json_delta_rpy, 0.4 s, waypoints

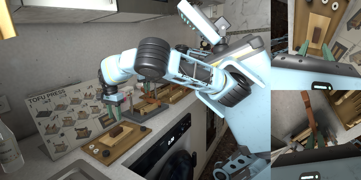R 553 -48 119, -1 0 -100, -65 -76 1, 11. L 542 347 118, -1 1 -100, 99 -15 -1, 46. Base. Camera 70 908 459, 49 -82 -29, -87 -48 -11

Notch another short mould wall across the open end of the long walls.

{"right": {"position": {"x": -21.2, "y": 117.6, "z": 1.3}, "rotation": {"roll": 0.1, "pitch": -0.4, "yaw": 17.2}, "grip": 0.00}, "left": {"position": {"x": -0.5, "y": -0.3, "z": 0.6}}, "base": {"forward": -0.4, "left": -0.1, "turn_left": 0.0}}
